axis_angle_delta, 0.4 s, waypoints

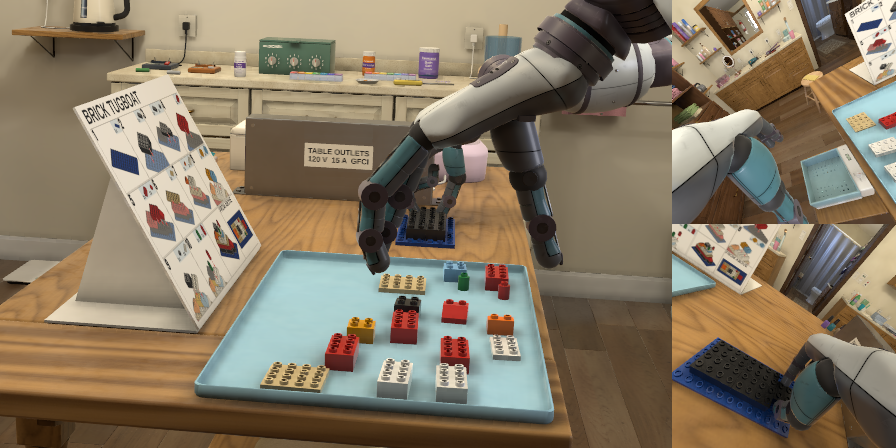R 782 -450 31, 2 1 -100, 99 13 2, 12, tips 21 35 152, 23 80 154, 9 55 79. L 580 543 215, 0 0 -100, -94 -33 0, 119, tips 22 14 152, 30 -130 154, 6 -130 154. Base. Camera 457 1436 438, 24 -94 -23, -97 -26 4

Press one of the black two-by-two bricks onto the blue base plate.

right rotation: -0.06 1.00 0.02 0.6; gripper: 1.3; thumb: 0.0 -0.1 0.0; index: 0.0 0.1 0.0; middle: 0.0 0.0 0.0
left position: 0.2 -0.1 -0.1; rotation: 0.39 0.59 -0.71 0.3
base: 0.0 0.0 0.0
